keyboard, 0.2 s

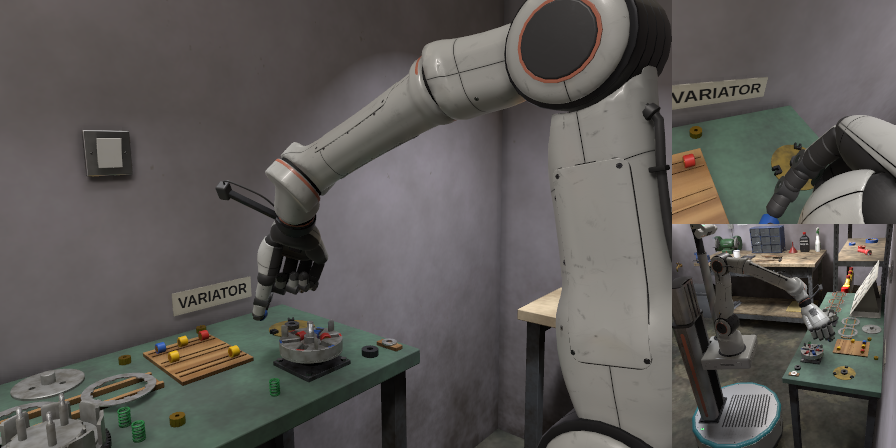R -135 267 852, -31 95 2, 12 2 99, 0, tips 31 52 178, 31 84 176, 9 62 105, -14 56 94, -30 54 88. Camera 370, 0 14 99, 100 3 0

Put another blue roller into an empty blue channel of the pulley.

> d25 r4 s10 q9 l2
